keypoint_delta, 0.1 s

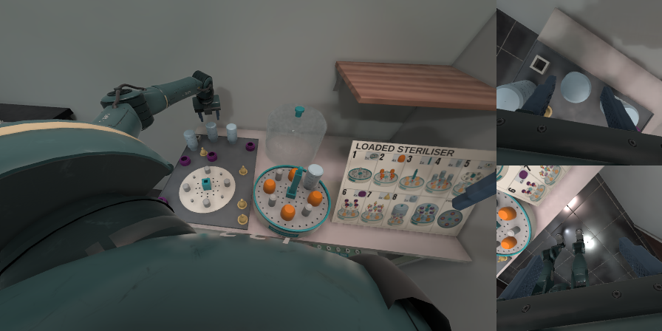R 394 239 97, 0 100 0, 80 0 -59, 110. L -186 450 702, -8 94 33, 98 0 22, 65. Base. Head 36 49. Camera 596, 0 75 66, 100 0 0

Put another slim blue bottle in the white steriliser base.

R500500500 L501500499500500501500500501
